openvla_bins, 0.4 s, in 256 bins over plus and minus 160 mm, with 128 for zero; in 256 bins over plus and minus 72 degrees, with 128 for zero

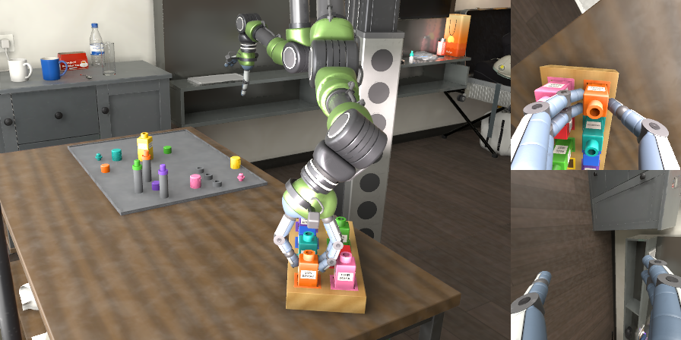R -74 -363 2191, -34 52 78, -39 -84 39, 126, tips 0 -75 146, 12 74 147, -12 74 147. L 93 157 974, 1 93 37, -99 -2 10, 29, tips 0 23 145, 12 -24 146, -12 -23 147. Base. Camera 574, 2 -93 -36

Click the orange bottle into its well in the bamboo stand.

128 128 128 128 128 128 255 128 128 128 128 128 128 128 128 128 128 127 128 128 128 128 32 128 131 129 128 125 129 128 125 129 128 128 128
